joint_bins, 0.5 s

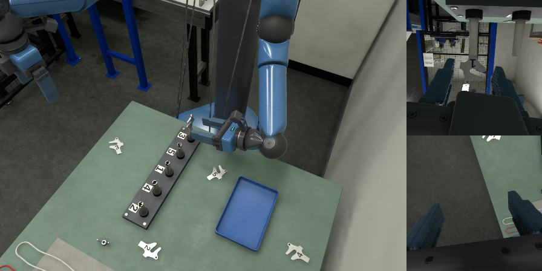R joints -10 38 77 0 -115 10, 628 -116 309, 0 0 -100, 0 100 0, 94. L joints 35 1 63 65 -105 48, 372 180 102, 16 -95 -26, 98 12 15, 57. Torso joints 832. Base. Camera 827 521 869, -47 -34 -82, -59 80 0

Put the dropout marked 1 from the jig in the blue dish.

128 128 128 128 128 128 255 125 122 131 135 139 128 155 128 128 128 128
